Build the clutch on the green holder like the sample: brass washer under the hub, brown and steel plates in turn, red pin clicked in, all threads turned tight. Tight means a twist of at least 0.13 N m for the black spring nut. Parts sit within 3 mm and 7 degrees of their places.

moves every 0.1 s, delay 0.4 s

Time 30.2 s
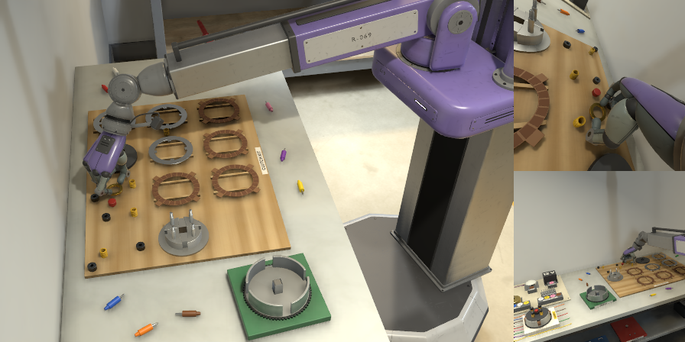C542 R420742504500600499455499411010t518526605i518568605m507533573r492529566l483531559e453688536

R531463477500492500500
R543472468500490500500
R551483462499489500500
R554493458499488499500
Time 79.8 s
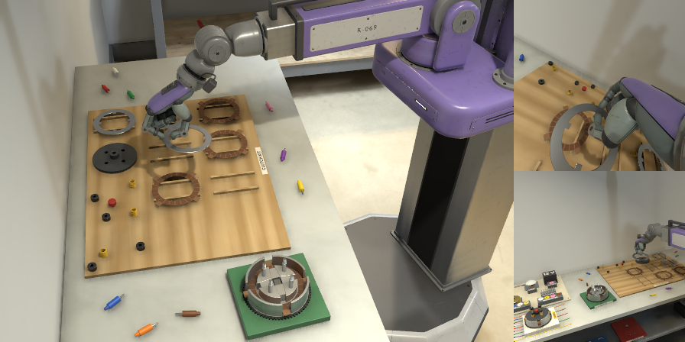C542 R454713509503598479401500487000t518533604i519560604m507533570r492529564l483531557e502664537

R535500441
R535499441499498499500
R536499441499498500500
R535499441
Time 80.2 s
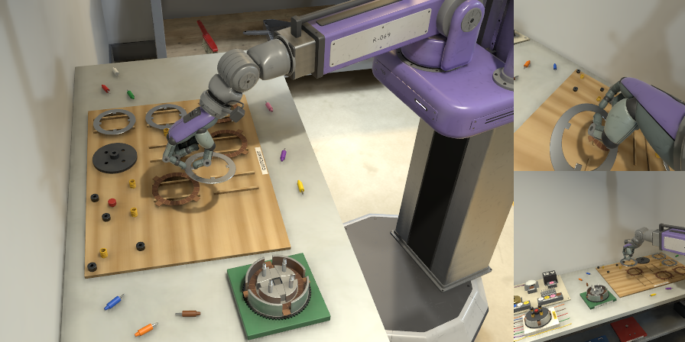C542 R467713485502598479401499484000t518533604i519560604m507533570r492529564l483531557e513664519

R535499441500498500500
R534500443
R533502446499498499500
R529507452
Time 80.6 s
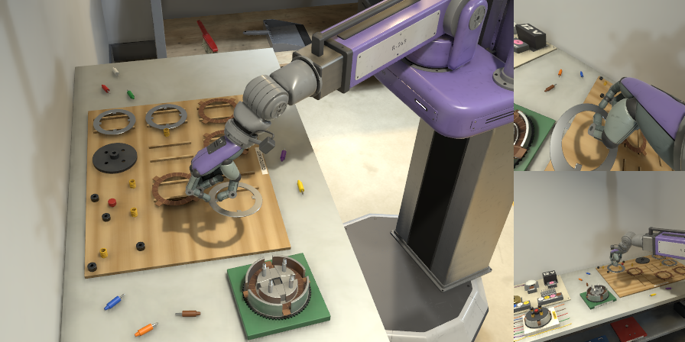C542 R481713461503598479402499482000t518533604i519560604m507533570r492529564l483531557e523664500

R523512462
R515516476
R508518488500499500500
R503513497
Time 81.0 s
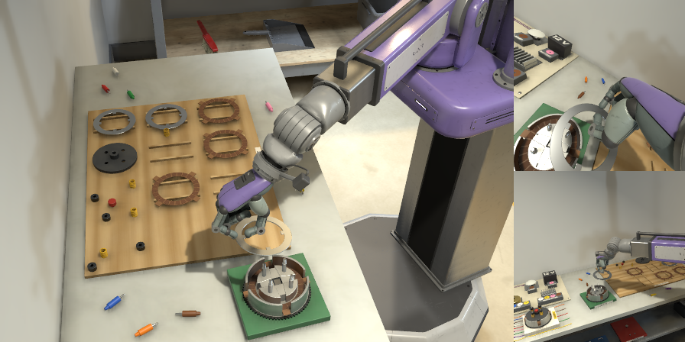C542 R494714439504598479402500480000t518533604i519560604m507533570r492529564l483531557e533664481

R500506500
hold
hold
hold
